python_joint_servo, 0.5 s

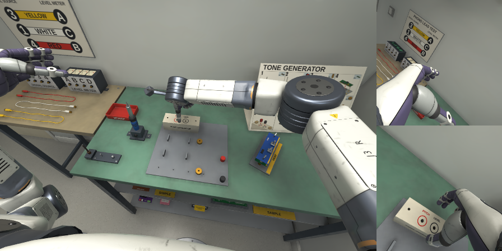R joints 88 -2 -103 75 53 -71 87, 607 119 956, 0 0 -100, 100 1 0, 72, tips 15 4 125, 24 90 125, 6 90 125, -10 40 67, -21 39 60. L joints 17 33 46 140 53 -94 77, 442 400 1247, 76 -56 -33, -61 -79 -6, 96, tips 15 12 123, 21 -106 124, 4 -106 125, -13 -107 122, -28 -104 102. Torso joints 739. Base. Camera 126 12 1446, 64 10 -76, 15 -99 0
right.servo_j([1.531, -0.028, -1.793, 1.300, 0.929, -1.241, 1.511])
right.gripper.move(0.072)
right.move_thumb(0.015, 0.004, 0.125)
right.move_index(0.024, 0.090, 0.125)
right.move_middle(0.006, 0.090, 0.125)
right.move_ring(-0.010, 0.040, 0.067)
right.move_little(-0.021, 0.039, 0.060)
left.servo_j([0.300, 0.570, 0.809, 2.445, 0.919, -1.643, 1.339])
left.gripper.move(0.096)
left.move_thumb(0.015, 0.012, 0.123)
left.move_index(0.021, -0.106, 0.124)
left.move_middle(0.004, -0.106, 0.125)
left.move_ring(-0.013, -0.107, 0.122)
left.move_little(-0.028, -0.104, 0.102)
torso.move(0.739)
base.move(0.000, 0.000, 0.000)

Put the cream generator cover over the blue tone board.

right.servo_j([1.371, -0.026, -1.700, 1.257, 0.764, -1.265, 1.464])
right.move_thumb(0.015, 0.003, 0.125)
right.move_ring(-0.010, 0.041, 0.066)
